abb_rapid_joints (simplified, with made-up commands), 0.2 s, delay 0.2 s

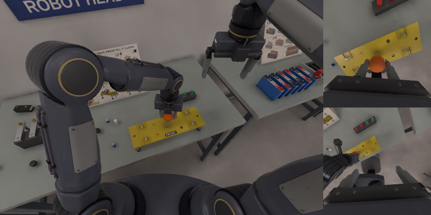R joints -12 11 13 78 -21 100 23, 407 -182 1286, 0 0 -100, 0 -100 0, 110. L joints -37 40 -3 97 -18 55 40, 417 -18 1025, 0 0 -100, -11 -99 0, 47. Torso joints 590. Base. Head 1 54. Camera 46 2 1595, 59 2 -81, 3 -100 0
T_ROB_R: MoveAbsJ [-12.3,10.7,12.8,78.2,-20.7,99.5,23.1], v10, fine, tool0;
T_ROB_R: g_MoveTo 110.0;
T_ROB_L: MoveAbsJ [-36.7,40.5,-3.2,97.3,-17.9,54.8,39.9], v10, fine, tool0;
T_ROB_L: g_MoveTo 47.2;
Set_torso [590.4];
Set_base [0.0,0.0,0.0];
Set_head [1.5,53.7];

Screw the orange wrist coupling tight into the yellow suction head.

T_ROB_L: MoveAbsJ [-27.8,40.9,9.3,97.3,-26.7,57.1,-5.0], v300, fine, tool0;
T_ROB_L: g_MoveTo 37.5;
